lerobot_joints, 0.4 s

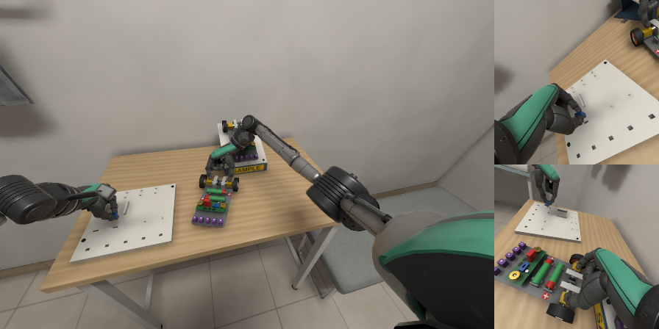R joints 60 24 -36 55 82 -83 -41, 581 -149 901, -29 17 -94, 51 86 0, 37, tips 16 11 124, 15 83 125, 6 43 75, -10 40 66, -21 39 59. L joints 58 55 -61 112 45 -67 45, 525 174 924, 2 0 -100, -98 18 -2, 0, tips 15 -39 124, 18 -57 125, 7 -44 64, -10 -41 57, -22 -41 52. Torso joints 280. Base. Head -24 34. Camera 117 -35 1346, 70 -34 -63, -41 -91 4
{"right_j1.pos": 59.7, "right_j2.pos": 24.4, "right_j3.pos": -36.0, "right_j4.pos": 54.6, "right_j5.pos": 81.8, "right_j6.pos": -83.4, "right_j7.pos": -41.1, "right_grip.pos": 38, "right_thumb_x.pos": 15.8, "right_thumb_y.pos": 11.3, "right_thumb_z.pos": 124.3, "right_index_x.pos": 15.1, "right_index_y.pos": 82.5, "right_index_z.pos": 125.3, "right_middle_x.pos": 6.3, "right_middle_y.pos": 43.3, "right_middle_z.pos": 74.7, "right_ring_x.pos": -9.9, "right_ring_y.pos": 40.0, "right_ring_z.pos": 66.4, "right_little_x.pos": -20.9, "right_little_y.pos": 39.3, "right_little_z.pos": 59.2, "left_j1.pos": 58.5, "left_j2.pos": 54.8, "left_j3.pos": -61.5, "left_j4.pos": 111.9, "left_j5.pos": 44.7, "left_j6.pos": -66.6, "left_j7.pos": 44.6, "left_grip.pos": 0, "left_thumb_x.pos": 14.7, "left_thumb_y.pos": -38.8, "left_thumb_z.pos": 123.6, "left_index_x.pos": 17.6, "left_index_y.pos": -57.4, "left_index_z.pos": 125.0, "left_middle_x.pos": 6.7, "left_middle_y.pos": -44.0, "left_middle_z.pos": 64.0, "left_ring_x.pos": -9.6, "left_ring_y.pos": -40.6, "left_ring_z.pos": 57.5, "left_little_x.pos": -21.6, "left_little_y.pos": -40.7, "left_little_z.pos": 52.0, "t1.pos": 279.9, "forward.pos": 0.0, "left.pos": 0.0, "turn_left.pos": 0.0, "pan.pos": -24.0, "tilt.pos": 34.5}

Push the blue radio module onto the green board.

{"right_j1.pos": 59.0, "right_j2.pos": 24.2, "right_j3.pos": -35.8, "right_j4.pos": 53.9, "right_j5.pos": 82.0, "right_j6.pos": -82.7, "right_j7.pos": -42.3, "right_grip.pos": 38, "right_thumb_x.pos": 11.9, "right_thumb_y.pos": 12.2, "right_thumb_z.pos": 124.3, "right_index_x.pos": 15.3, "right_index_y.pos": 82.8, "right_index_z.pos": 125.4, "right_middle_x.pos": 6.3, "right_middle_y.pos": 43.3, "right_middle_z.pos": 74.8, "right_ring_x.pos": -10.1, "right_ring_y.pos": 41.0, "right_ring_z.pos": 66.0, "right_little_x.pos": -20.6, "right_little_y.pos": 39.3, "right_little_z.pos": 59.0, "left_j1.pos": 62.3, "left_j2.pos": 43.1, "left_j3.pos": -64.4, "left_j4.pos": 113.6, "left_j5.pos": 40.4, "left_j6.pos": -74.9, "left_j7.pos": 49.6, "left_grip.pos": 0, "left_thumb_x.pos": 19.8, "left_thumb_y.pos": -61.8, "left_thumb_z.pos": 113.6, "left_index_x.pos": 20.1, "left_index_y.pos": -34.3, "left_index_z.pos": 114.4, "left_middle_x.pos": 6.7, "left_middle_y.pos": -44.9, "left_middle_z.pos": 62.8, "left_ring_x.pos": -10.6, "left_ring_y.pos": -42.2, "left_ring_z.pos": 56.0, "left_little_x.pos": -21.6, "left_little_y.pos": -41.7, "left_little_z.pos": 50.8, "t1.pos": 279.4, "forward.pos": -0.1, "left.pos": 0.2, "turn_left.pos": 0.0, "pan.pos": -23.9, "tilt.pos": 34.5}
